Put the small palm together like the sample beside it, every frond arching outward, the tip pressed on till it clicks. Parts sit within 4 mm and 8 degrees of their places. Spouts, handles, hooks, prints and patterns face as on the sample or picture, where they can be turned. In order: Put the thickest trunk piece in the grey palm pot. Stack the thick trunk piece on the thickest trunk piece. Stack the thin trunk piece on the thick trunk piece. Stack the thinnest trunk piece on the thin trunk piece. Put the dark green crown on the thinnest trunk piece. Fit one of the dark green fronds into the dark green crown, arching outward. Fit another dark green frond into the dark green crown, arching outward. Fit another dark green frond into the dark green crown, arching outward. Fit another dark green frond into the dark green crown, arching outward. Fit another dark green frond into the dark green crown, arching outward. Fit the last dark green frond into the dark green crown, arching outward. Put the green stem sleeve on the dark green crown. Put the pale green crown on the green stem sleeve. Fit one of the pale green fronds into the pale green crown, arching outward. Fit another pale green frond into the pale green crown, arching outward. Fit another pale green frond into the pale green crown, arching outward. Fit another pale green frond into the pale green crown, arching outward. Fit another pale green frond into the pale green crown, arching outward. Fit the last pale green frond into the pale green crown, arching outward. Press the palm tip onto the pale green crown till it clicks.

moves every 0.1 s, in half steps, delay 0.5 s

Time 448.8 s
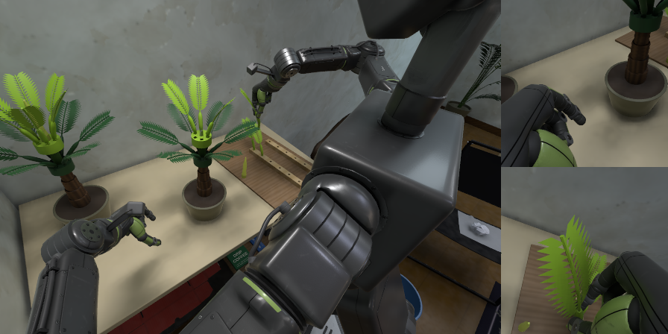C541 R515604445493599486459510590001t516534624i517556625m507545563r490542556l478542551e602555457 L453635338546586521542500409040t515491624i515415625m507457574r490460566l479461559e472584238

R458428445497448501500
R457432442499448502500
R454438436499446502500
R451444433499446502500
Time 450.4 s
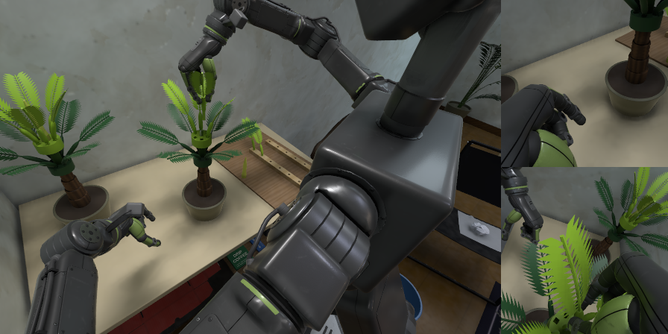C541 R476572392515599491407511464001t516534624i517556625m507545563r490542556l478542551e555542444 L453635337546586521542500409040t515491624i515415625m507457574r490460566l479461559e472584238

hold
Rt502512496r500501499
hold
R506496502
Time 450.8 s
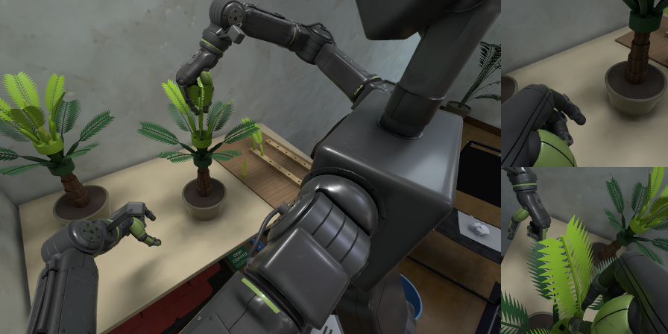C541 R475576390514599492409510461001t516534624i517556625m507545563r490542556l478542551e552545443 L453634338546586521541500409040t515491624i515415625m507457574r490460566l479461559e472584238

hold
hold
hold
R501512498499498497500t502513496i501487496
R500526496499496497500t502514495i502486495
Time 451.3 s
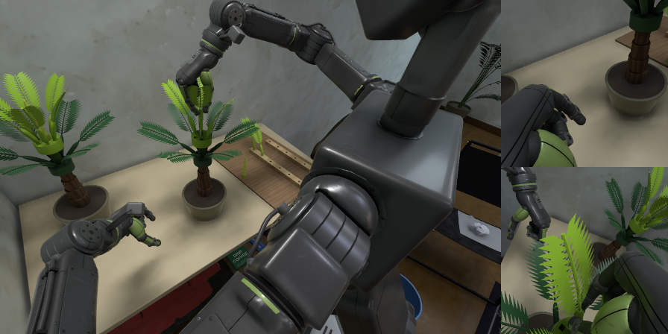C541 R475576390514599491409510461001t516534624i517556625m507545563r490542556l478542551e553545443 L453635337546586521542500409040t515491624i515415625m507457574r490460566l479461559e472584238

R499530497499496497500
R501526498m500501500
R504514500t501513496
hold
R504498502
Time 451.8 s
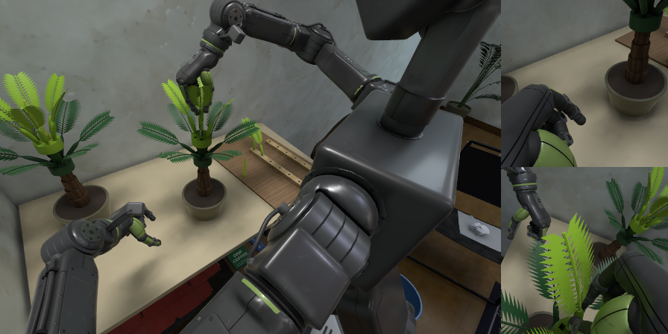C541 R475577390515598491409510460001t516534624i516556626m507545563r490543556l478542551e552546443 L453635338546586521541500409040t515491624i515415625m507457574r490460566l479461559e472584238

hold
R503500499500498500500
hold
R504498502498496504500
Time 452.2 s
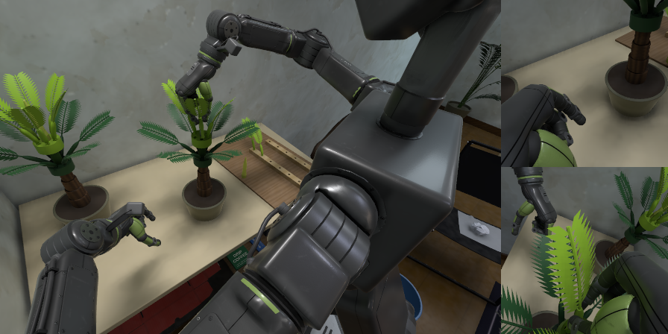C541 R474583390516598491410511459001t517535624i517556626m507545562r490543556l478542551e552549444 L453635338546586521541500409040t515491624i515415625m507457574r490460566l479461559e472584238

R506496502494492508500
R506498501494492508500
R504500500
R504504500499498502500
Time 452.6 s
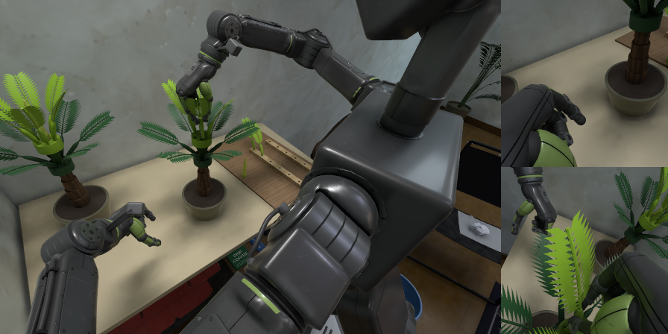C541 R474583390516598491410511458001t517534624i517556626m507545562r490543556l478542551e551549444 L453635338546586521541500409040t515491624i515415625m507457574r490460566l479461559e472584238

R503508499
R502508501
R503508499
R504506500503500499500
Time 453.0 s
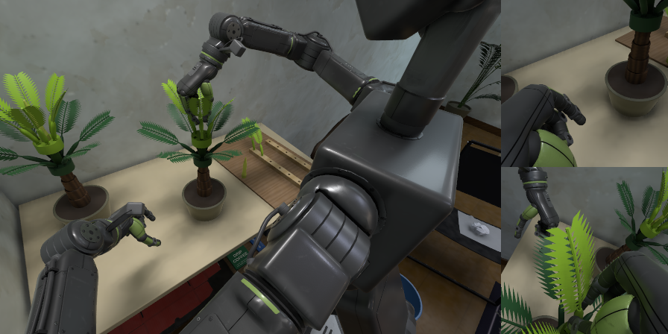C541 R475583390513599489412506454001t517534624i517556626m507545562r490543556l478542551e553551445 L453635338546586521542500409040t515491624i515415625m507457574r490460566l479461559e472584238

R504506500
R502506501
hold
R504502502
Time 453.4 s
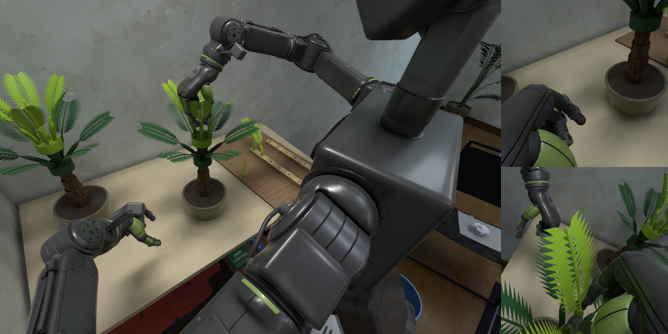C541 R475585390512599489412506453001t517534624i517556626m507545562r490543556l478542551e553553445 L453635338546586521541500409040t515491624i515415625m507457574r490460566l479461559e472584238

hold
hold
R504506502t501516494i503483493
R503512503t501517494
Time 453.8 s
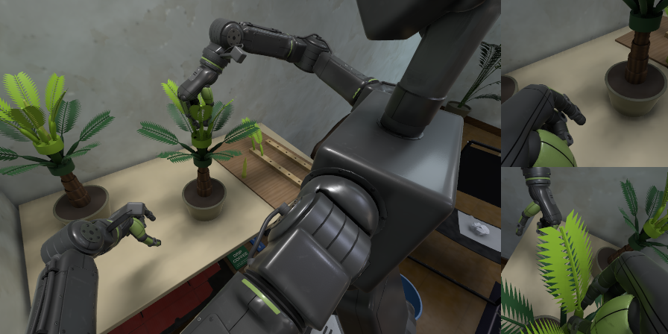C541 R475586390513599490412507453001t517534624i517556626m507545562r490543556l478542551e553553445 L453635337546586521541500409040t515491624i515415625m507457574r490460566l479461559e472584238

R503516503i502483493e500502500
R503516503i500482492
R504516502
R502516501
